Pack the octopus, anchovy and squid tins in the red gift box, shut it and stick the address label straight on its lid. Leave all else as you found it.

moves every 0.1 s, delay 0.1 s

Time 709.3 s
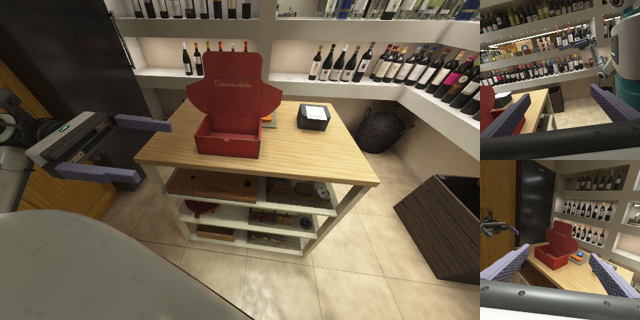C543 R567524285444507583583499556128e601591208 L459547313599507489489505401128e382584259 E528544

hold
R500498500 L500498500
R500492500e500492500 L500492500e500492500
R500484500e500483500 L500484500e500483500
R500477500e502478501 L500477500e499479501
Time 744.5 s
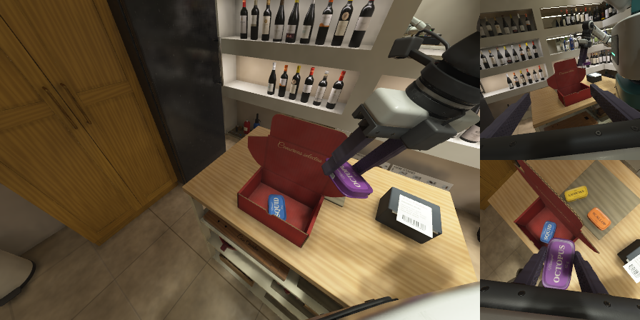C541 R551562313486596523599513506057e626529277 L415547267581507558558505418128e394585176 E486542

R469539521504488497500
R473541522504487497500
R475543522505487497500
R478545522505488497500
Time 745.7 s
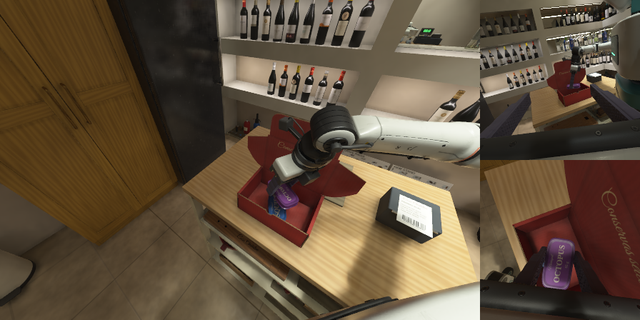C541 R529597330488595528592500540057e611537297 L415547267581507558557505418128e393585176 E486542

R499527502e500508500
R498534503e498509501
R499533503
R499526501
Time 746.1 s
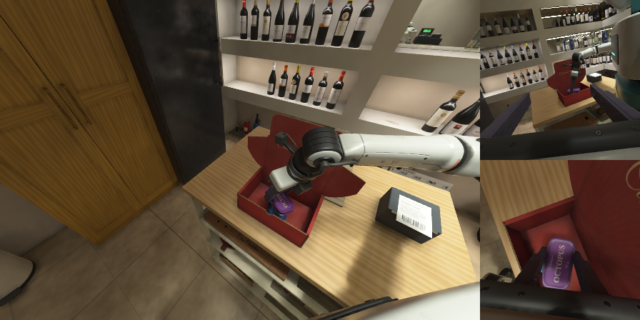C541 R529610331488595528592500540057e610541297 L415547267581507558557505418128e394585176 E486542

R499517500500500501515
R500508500
R500502500
R500500500
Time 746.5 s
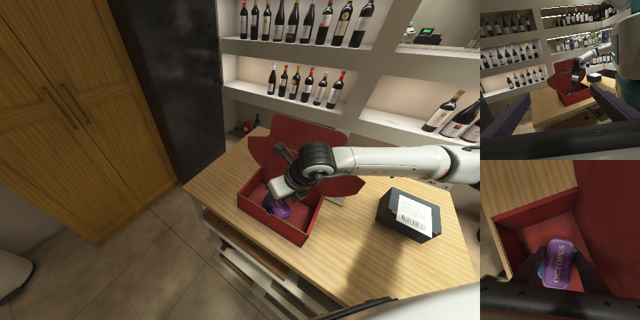C541 R528616331487595528592501540072e610544297 L415547267581507558557505418128e394585176 E486542

hold
hold
R504478494498504500500
R509457488496508500500
R513455483493512500500
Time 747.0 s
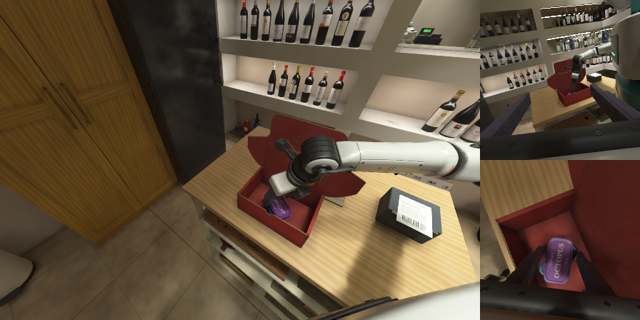C541 R530609330488596527593502536072e611543296 L415547267581507558557505418128e394585176 E486542

R517461480491515500500
R521465478490516500500
R525469477490516499500
R532472476491515499500
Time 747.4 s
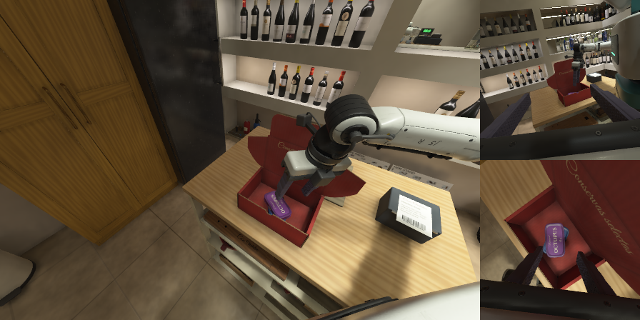C541 R538593321492598517599505514072e615536293 L415547267581507558557505418128e394585176 E486542

R538474477492513499500
R544478479494509499500
R548483482
R550487487499498500500
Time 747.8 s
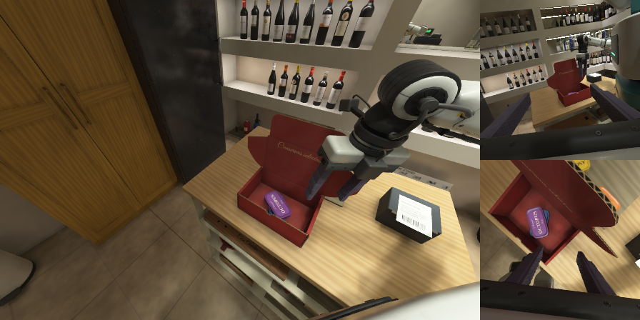C541 R555582311495600508600505497072e624533280 L415547267581507558557505418128e394585176 E486542

R551491492501492501500
R550496496503488501500
R548499500504485502500e511509446
R541500504504483503500e505510457 Le498503501
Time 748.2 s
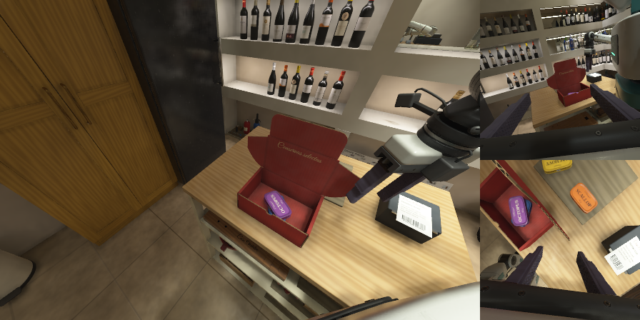C541 R577578308491599511599507511072e634534254 L415547267581507558557505418128e394585176 E486542

R534502507504482503500e501507468
R528503510505482502500e500504477
R523504512505482502500e500504486
R517505515505482502500
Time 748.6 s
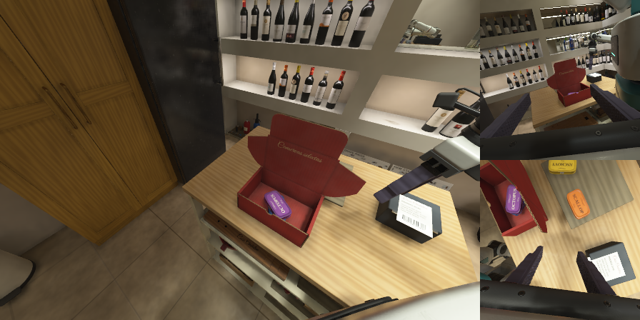C541 R591579311483597514592511538072e635537238 L415547267581507558557505418128e393585176 E486542

R512506517504482502500
R506506519504482502500
R502507521504482502503
R497507523504482501500
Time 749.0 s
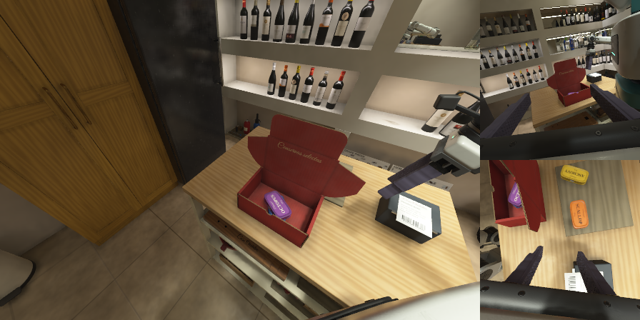C541 R596582319475596514578511562072e635538239 L415547267581507558557505418128e394585176 E486542

R493507524503483501505
R489507526503483501500
R486508526503482501506
R483508527503482501500
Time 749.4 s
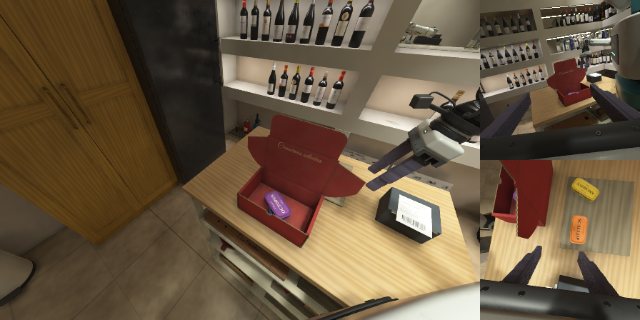C541 R593586330469595511557509581078e634536250 L415547267581507558557505418128e394585176 E486542

R482507528503482501500
R480507528503482500500
R478507527503482500503
R476507527502482500500
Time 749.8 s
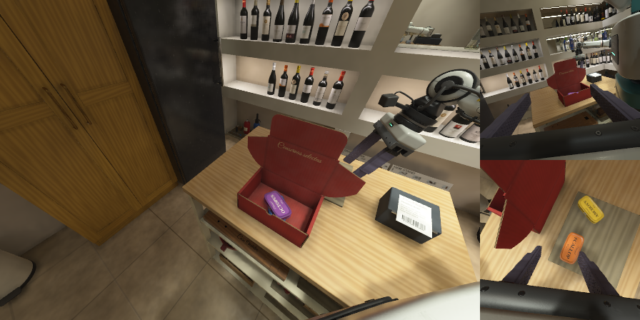C541 R584589342466594505532506595081e631535266 L415547267581507558557505418128e394585176 E486542

R476507527502482500500
R475507527502482500500
R475507526502482499503e475497536 Le499500500
R474506526503482499500
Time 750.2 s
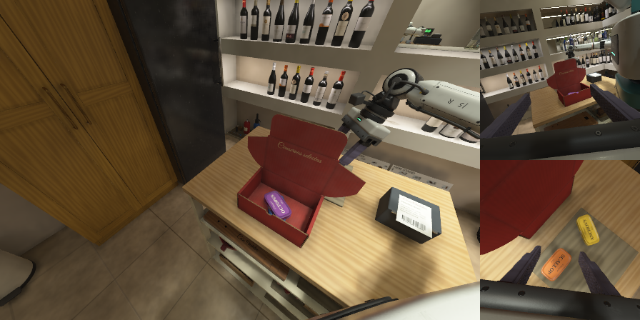C541 R573592354465594497504504600084e622534283 L415547267581507558557505418128e394585176 E486542

R474506526503482499500
R473509525502482499500
R473510526502483499500
R472514525502483499500
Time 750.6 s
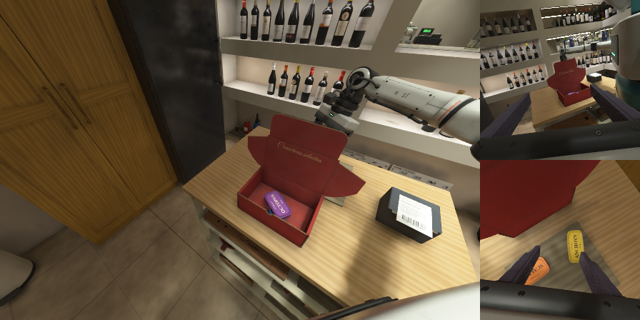C541 R562595366468594490476502597084e608534299 L415547267581507558557505418128e393585176 E486542

R474518522502484499500
R485513513502491499500
R496504504
R501499500501500500500
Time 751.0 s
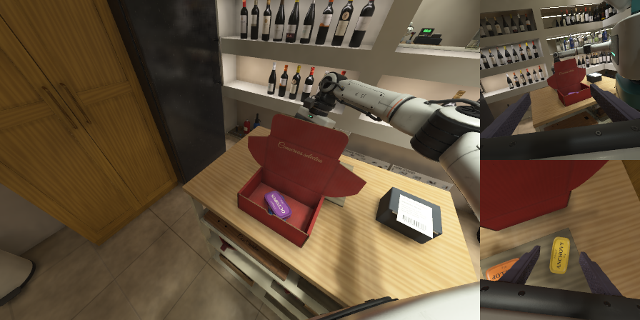C541 R553601374472595487458500591084e592536310 L415547267581507558557505418128e394585176 E486542

hold
hold
hold
hold
hold
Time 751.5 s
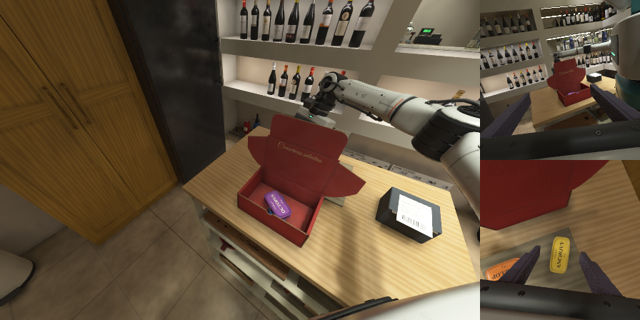C541 R553601374472595487458500591084e592536310 L415547267581507558557505418128e393585176 E486542

R500500501
hold
hold
hold
R498515500
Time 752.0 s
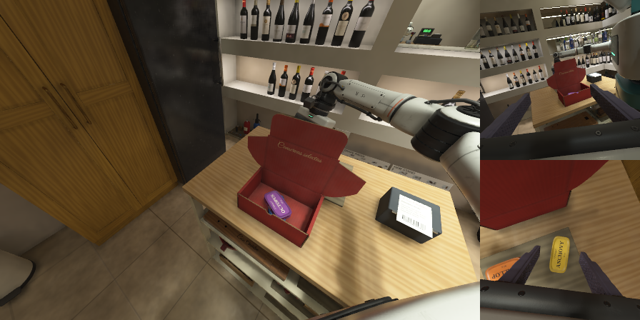C541 R553601374472595487458500591084e592536310 L415547267581507558557505418128e393585176 E486542

R496530499
R496533499
R497528499500501500483
R498524499
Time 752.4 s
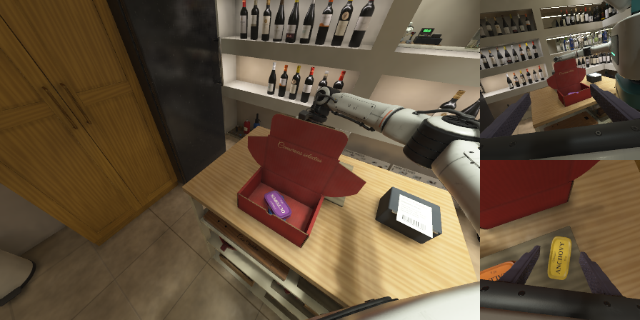C541 R552612373472595487458500591084e591540310 L415547267581507558557505418128e393585176 E486542

R498520499
R499511500
hold
R500500500
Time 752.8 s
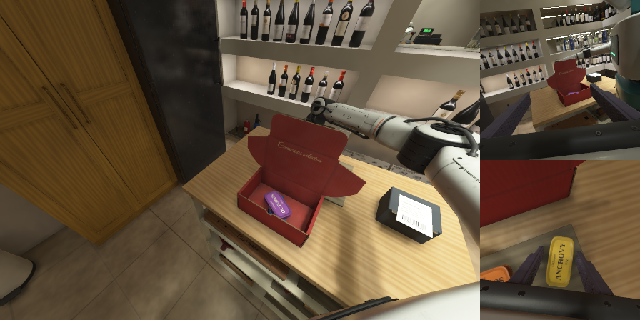C541 R551619373472595487459500591067e590544310 L415547267581507558557505418128e393585176 E486542

R500500500500500500468
hold
hold
hold
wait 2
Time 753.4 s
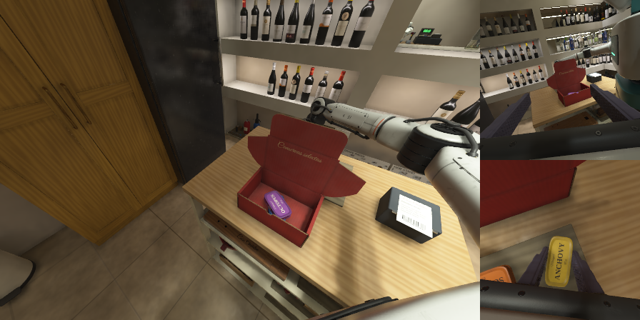C541 R551619373472595487459500591049e590544310 L415547267581507558557505418128e393585176 E486542

R500484500500501500500
R499467499500503501500
R498455497499506502500
R497449495498509504500
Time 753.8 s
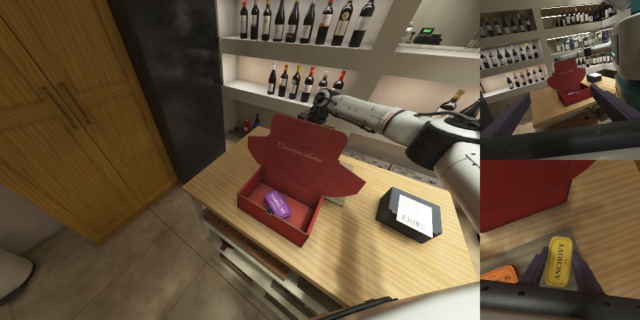C541 R551610373471595488462500593049e593541310 L415547267581507558557505418128e393585176 E486542

R496447494498511504500e514478493 Le500500500
R495448493498512505500e515478491
R495448493498513505500
R495448493498514505500
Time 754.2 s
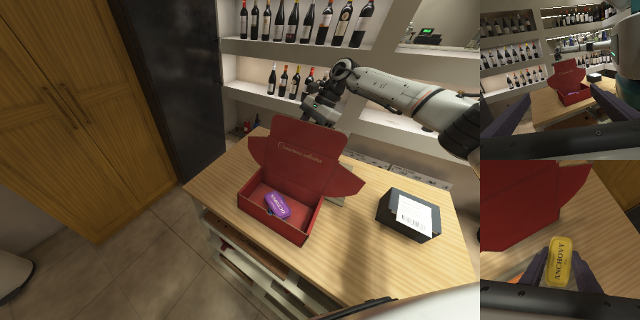C541 R549587370463592492479500598049e599533306 L415547267581507558557505418128e394585176 E486542

R494449491498514505500
R493449490499513505500
R492449489500513505500
R492450487500514504500
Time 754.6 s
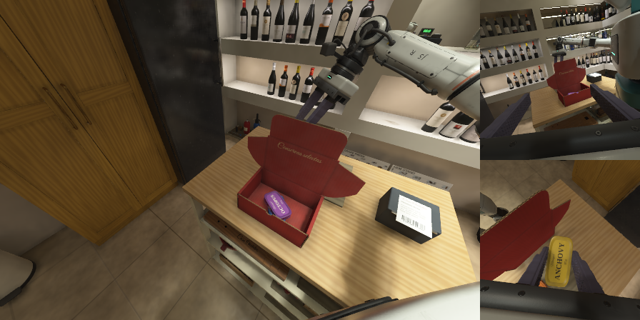C541 R546564366455589499500501600049e605526301 L415548267581507558557505418128e394585176 E486542

R490452484500513503500
R488454481500512502500
R485459475501512502500e508485488
R481467469501512501500e509487487
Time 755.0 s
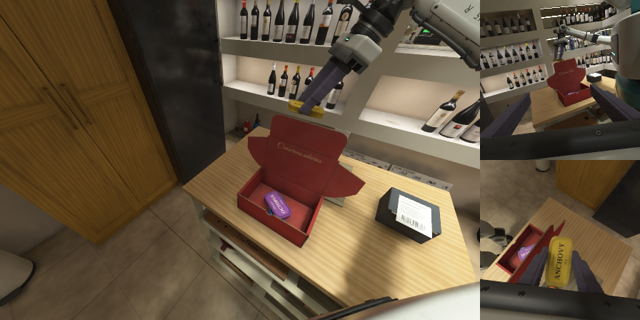C541 R541543359452587510521500598049e609520297 L415548267581507558557505418128e394585176 E486542

R478481464501512500500e510494488
R475496461501511500500e511497488
R476511461500511501500
R478522462500511501500
